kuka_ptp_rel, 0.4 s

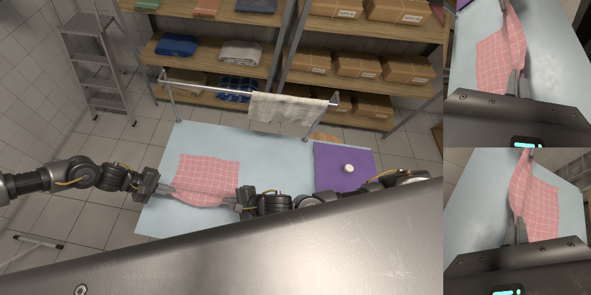R joints 19 42 -91 118 13 -38 -14, 299 -72 82, 41 60 -69, 87 -2 50, 2. L joints 56 40 -106 96 -25 10 -10, 378 118 83, -14 -72 -68, -62 60 -50, 2. Torso joints 937. Base. Head -12 60. Camera 116 -14 796, 49 -10 -87, -21 -98 0

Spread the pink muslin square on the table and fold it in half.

R: PTP_REL {A1 -1.29, A2 -2.71, A3 -0.75, A4 -3.05, A5 -2.45, A6 -1.44, A7 3.24}
L: PTP_REL {A1 -1.62, A2 -0.85, A3 -1.34, A4 -0.71, A5 -1.82, A6 -2.33, A7 1.29}
L: GRIP(0.7)
